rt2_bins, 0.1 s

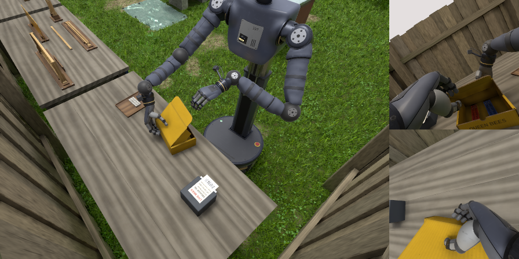R 666 -104 88, -17 86 -49, 68 -26 -69, 54, tips 14 13 124, 21 82 125, 4 82 125, -13 82 121, -27 84 109. L 508 -9 210, 51 -26 -82, -82 15 -56, 18, tips 15 -30 124, 21 -63 125, 4 -63 125, -12 -64 121, -27 -66 109. Base. Camera 1095 489 1005, -47 -40 -79, -66 75 1

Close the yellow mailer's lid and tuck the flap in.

0 128 128 128 128 128 128 112 128 127 127 128 128 128 128 128 128 128 128 128 128 128 128 130 121 131 132 126 124 221 128 125 128 128 132 128 128 131 128 128 131 128 128 132 128 128 128 128
